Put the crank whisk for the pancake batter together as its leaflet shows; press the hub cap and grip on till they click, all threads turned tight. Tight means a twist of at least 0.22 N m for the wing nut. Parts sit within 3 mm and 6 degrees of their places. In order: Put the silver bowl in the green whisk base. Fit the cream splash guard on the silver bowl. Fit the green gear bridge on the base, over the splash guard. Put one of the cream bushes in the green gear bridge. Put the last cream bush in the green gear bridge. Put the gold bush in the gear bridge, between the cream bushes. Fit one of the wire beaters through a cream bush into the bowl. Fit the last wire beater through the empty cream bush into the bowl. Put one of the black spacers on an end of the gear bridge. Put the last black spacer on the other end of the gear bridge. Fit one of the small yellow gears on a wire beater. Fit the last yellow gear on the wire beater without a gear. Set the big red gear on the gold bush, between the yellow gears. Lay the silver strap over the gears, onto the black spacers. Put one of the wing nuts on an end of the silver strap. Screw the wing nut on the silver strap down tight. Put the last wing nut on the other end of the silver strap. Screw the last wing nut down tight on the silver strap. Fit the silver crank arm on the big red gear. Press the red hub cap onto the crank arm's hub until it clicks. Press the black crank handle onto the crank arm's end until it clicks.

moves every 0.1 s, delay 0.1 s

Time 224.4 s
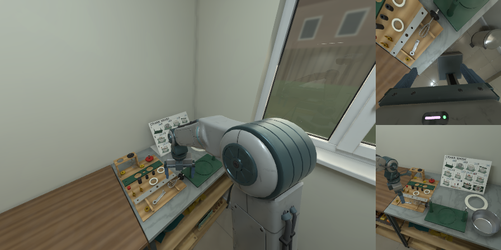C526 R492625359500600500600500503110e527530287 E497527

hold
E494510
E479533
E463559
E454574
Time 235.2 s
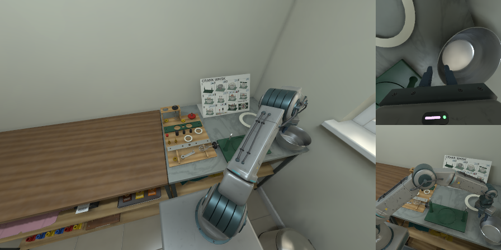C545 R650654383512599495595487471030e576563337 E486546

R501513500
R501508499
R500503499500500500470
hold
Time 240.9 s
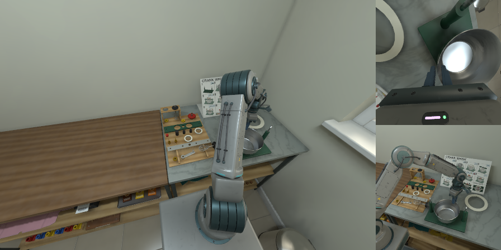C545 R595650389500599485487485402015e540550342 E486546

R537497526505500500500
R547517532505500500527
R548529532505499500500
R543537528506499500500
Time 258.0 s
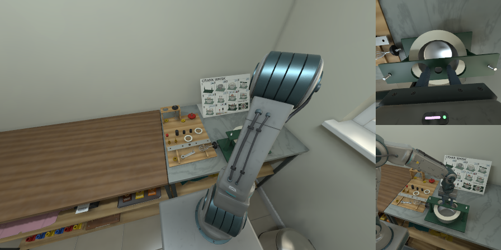C545 R591636367501600500598499521041e545529309 E486546

R500504500
R500504500
R500505500
R500505500
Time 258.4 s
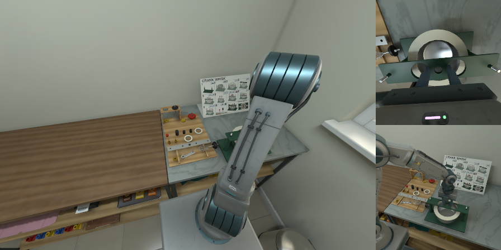C545 R591638367501600499598499521041e546529310 E486546

R500505500
R499504500
R499504500
R500504500
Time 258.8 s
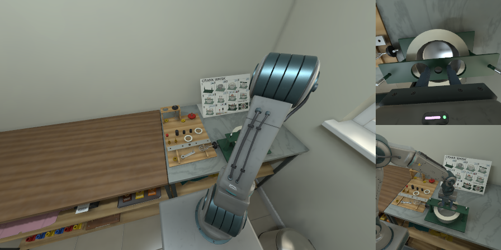C545 R591640367501600499598499521041e547530311 E486546

R500505500
R500504499
hold
hold
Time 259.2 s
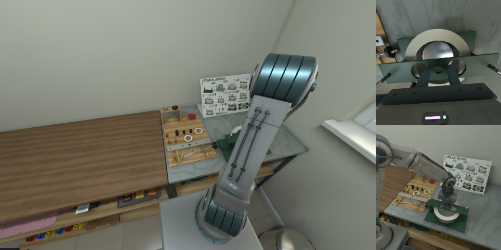C545 R591642367501600500598499521041e547530312 E486546

R500499500
hold
hold
hold
R500500500500500500512
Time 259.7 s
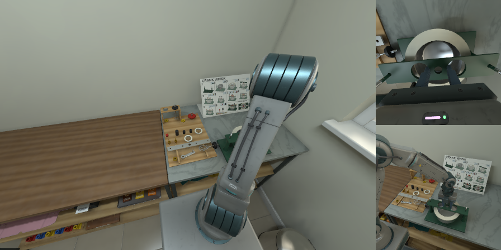C545 R591642367501600499598499521041e547530312 E486546

hold
hold
hold
R499496501
R495484502
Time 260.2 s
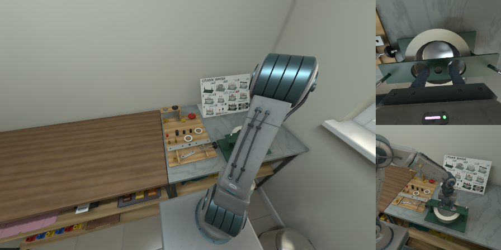C545 R591642367501600500598499521053e547530312 E486546

R485478506
R466483515
R450494523500498500516
R443505527500495500500
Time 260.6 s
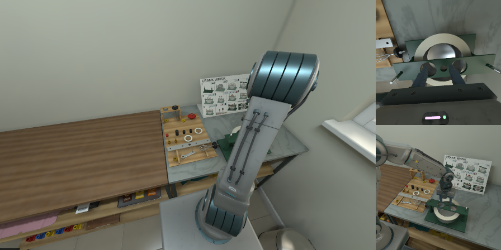C545 R585635371501600500598499520053e543528310 E486546

R442512526500492500500
R443516526500490501500
R444518526500490501500
R444521526500490500500
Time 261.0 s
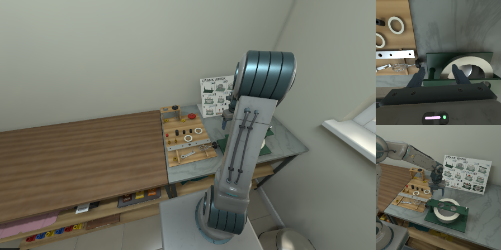C545 R564638380501600500596499529069e537529314 E486546

R445523525500490500500
R445525525500490501500
R448527524500491501500
R451530522500491501500
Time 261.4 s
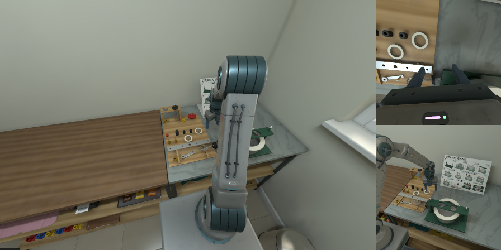C545 R539649393501600499590499544069e530535325 E486546

R459530518501492500500
R474526512501495500500
R489519506501497500500
R497510502
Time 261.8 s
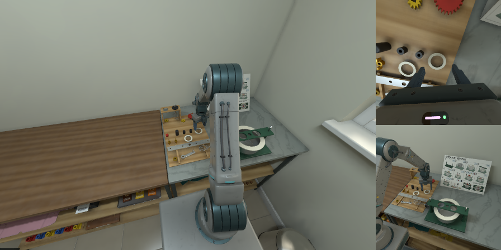C545 R523660400501600499585499553069e524543335 E486546

R500503500
R500500499
hold
R501503500
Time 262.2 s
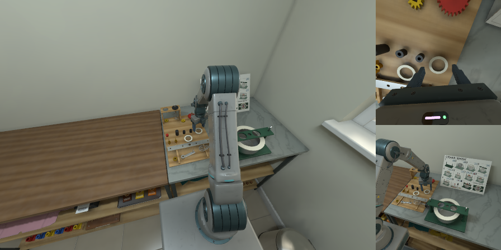C545 R521663401501600500584499554069e524544337 E486546

R500510500499500501500
R500515500
R500515500
R500511499
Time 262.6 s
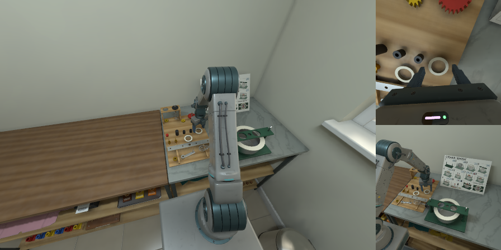C545 R521667401500600499584500554069e524546339 E486546

R500506499
R500502500500500500478
hold
hold
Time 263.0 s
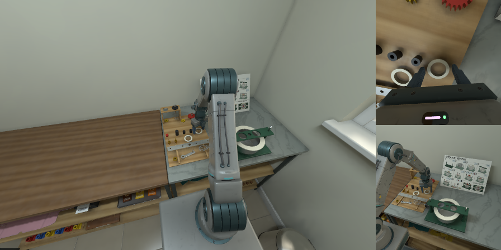C545 R521670401500600499584500554058e524548340 E486546

hold
R500495500
R500485500501500500493
R504473498501500500504
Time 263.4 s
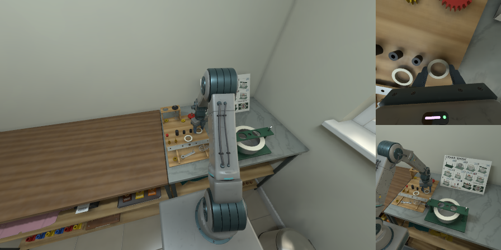C545 R521669401500600499584500554053e524547340 E486546

R515464491
R526459485
R535457480
R539458477
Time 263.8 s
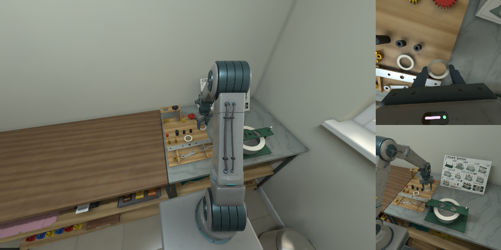C545 R527656398500600500584500554053e527539331 E486546

R542460476499501500500
R543462475
R544464474
R546466473
